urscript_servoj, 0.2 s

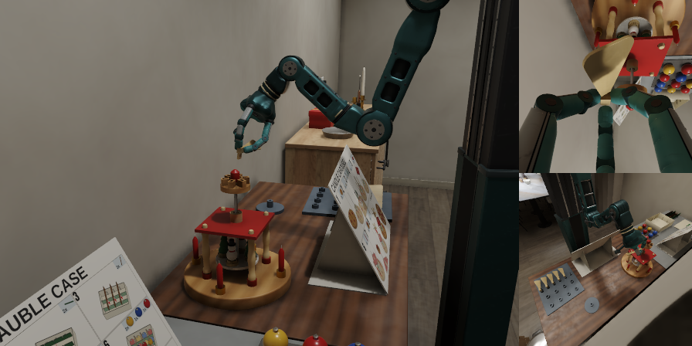R joints 10 11 120 5 -87 -124, 521 24 321, 33 55 -77, -68 70 21, 13, tips 0 -14 151, 12 7 152, -13 8 152. Torso joints 822. Base. Camera 341 1203 612, 11 -95 -29, -99 -11 -1
servoj([0.1660, 0.1940, 2.0897, 0.0863, -1.5234, -2.1709])
rq_move(233)
set_thumb([0.000, -0.014, 0.151])
set_index([0.012, 0.007, 0.152])
set_middle([-0.013, 0.008, 0.152])
set_torso([0.822])
set_base([0.000, 0.000, 0.0000])

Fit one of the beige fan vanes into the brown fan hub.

servoj([0.0372, 0.2497, 2.0450, 0.0666, -1.6042, -2.1428])
rq_move(255)
set_thumb([0.000, -0.010, 0.149])
set_index([0.008, 0.005, 0.150])
set_middle([-0.013, 0.007, 0.152])
set_base([0.000, 0.000, -0.0002])
